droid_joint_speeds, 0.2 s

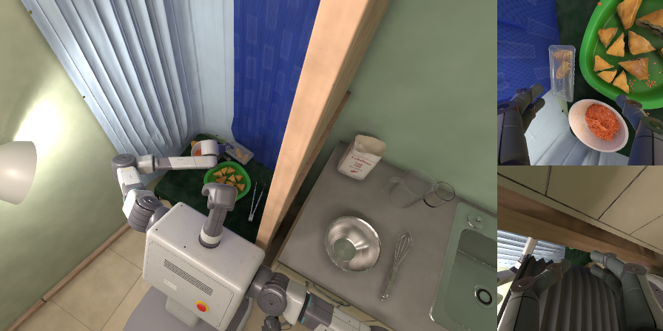R joints -24 97 -66 126 -121 -76 -65, 175 -259 220, 74 59 -32, 4 -51 -86, 30, tips 0 -24 145, 12 23 147, -12 23 146. L joints 66 58 -65 113 40 -64 50, 696 285 152, 43 -6 -90, -90 11 -43, 108, tips 0 63 145, 12 -62 146, -12 -61 146. Torso joints 42. Camera 3 -191 1605, 43 20 -88, 50 -87 5

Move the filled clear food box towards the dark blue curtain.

[0.00, 0.00, 0.00, 0.00, 0.00, 0.00, 0.00, 0.76, 0.000, 0.000, 0.000, 0.000, 0.000, 0.000, 0.000, 0.000, 0.000, -0.03, 0.04, 0.00, 0.08, -0.08, -0.01, 0.07, 0.14, 0.000, 0.000, 0.000, 0.000, 0.000, 0.000, 0.000, 0.000, 0.000, 0.000]
